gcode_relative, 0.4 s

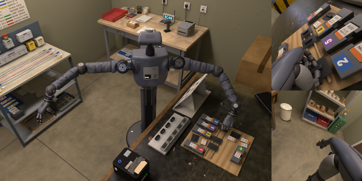R 427 -798 1116, 11 10 -99, 60 -80 -1, 96, tips 15 -12 123, 24 106 124, 6 106 125, -10 40 66, -21 39 59. L 438 563 869, -4 -4 -100, -78 63 1, 2, tips 18 -33 106, 18 -58 108, 6 -43 68, -10 -40 61, -21 -40 55. Base. Camera 1597 -163 2362, -75 2 -66, 6 100 -4

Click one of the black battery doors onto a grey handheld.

T2 G91 G1 X1.3 Y-33.7 Z36.8 A0.0 B0.0 C-0.4 S0.0
T2 M100 (thumb) -0.8 3.0 2.2
T2 M100 (index) -0.3 -3.8 2.3
T2 M100 (middle) 0.0 -0.1 -2.9
T2 M100 (ring) 0.1 -1.0 -1.5
T2 M100 (little) -0.4 -1.4 -2.8
